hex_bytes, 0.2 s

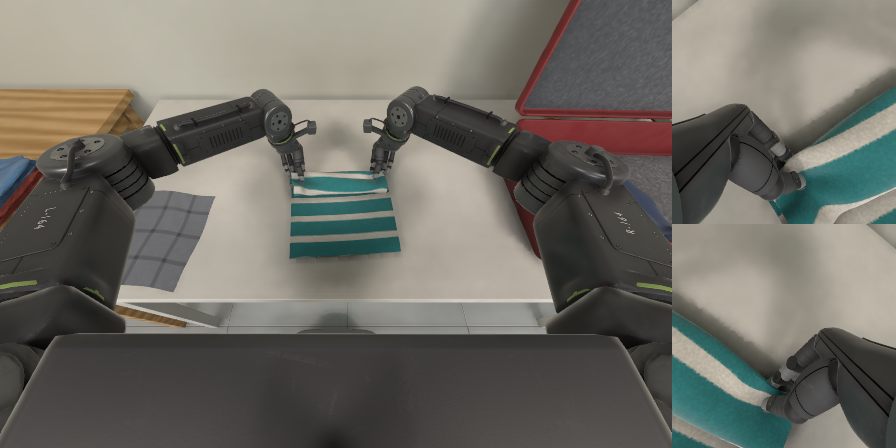R 108 502 454, -16 87 -46, -3 47 88, 6, tips 14 19 105, 20 36 103, 5 40 106, -11 39 102, -23 40 92. L -93 502 445, 19 87 -45, 4 -46 -88, 8, tips 13 -19 105, 15 -40 105, 2 -39 106, -11 -39 102, -23 -40 92. Base. Head 0 60. Camera 1285, 0 87 50, 100 0 0

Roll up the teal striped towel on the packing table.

80F8777977D380E7E9FFF80080080080080080080080080080080080080080080080D7927928307F0802FE4800800800800800800800800800800800800800800800800800800800800
